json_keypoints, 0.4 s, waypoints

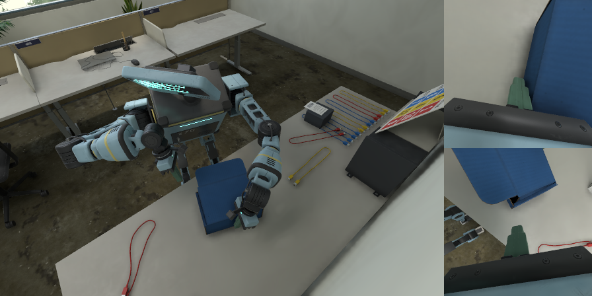R 451 -152 178, 30 20 -93, 93 -29 23, 0. L 657 15 39, -2 -33 -94, -100 5 1, 0. Base. Camera 992 -138 912, -64 20 -74, 34 94 -4
{"right": {"points": [414.9, -175.9, 290.0, 441.3, -149.1, 175.6, 459.9, -154.9, 180.3]}, "left": {"points": [659.9, 54.8, 152.2, 647.0, 16.0, 39.0, 667.0, 14.9, 38.8]}, "base": [0.0, 0.0, 0.000]}

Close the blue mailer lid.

{"right": {"points": [431.8, -134.5, 298.6, 430.2, -119.5, 179.1, 449.3, -113.1, 181.4]}, "left": {"points": [660.5, 55.8, 140.9, 648.9, 16.0, 27.8, 669.3, 14.9, 27.9]}, "base": [-0.1, 0.1, 0.000]}
